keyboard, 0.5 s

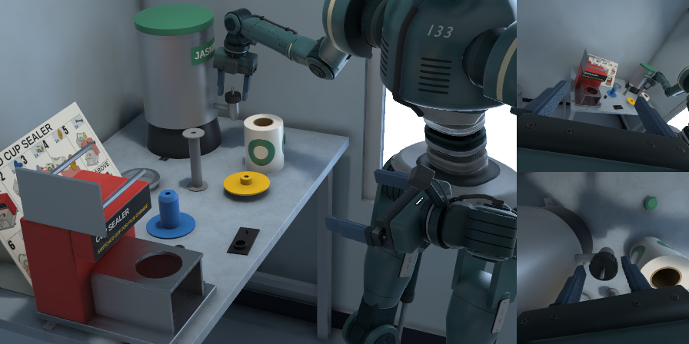R -100 939 2172, -12 99 4, 95 13 -28, 58. L 123 626 1054, -72 14 68, 65 -19 74, 110. Base. Camera 1114, -2 48 88, 100 3 0

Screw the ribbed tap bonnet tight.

R> a1 i2 q18 l1 x28
